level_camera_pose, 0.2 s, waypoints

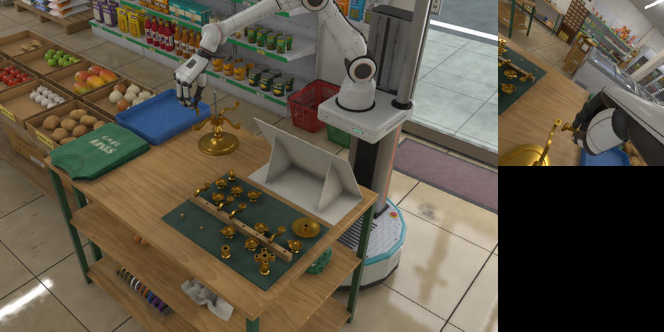R -242 992 1724, -4 100 -2, -75 -4 -66, 3, tips 22 54 176, 33 78 178, 10 78 178, -14 61 79, -31 60 73. Base. Camera 2041, -1 61 79, 100 1 0
R440748681496600498425496434003t500500500i500500500m500500500r500500500l500500500 B500500500

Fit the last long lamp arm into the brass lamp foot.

R446748691496600499431496427000t502517494i498492497m499491496l501500500
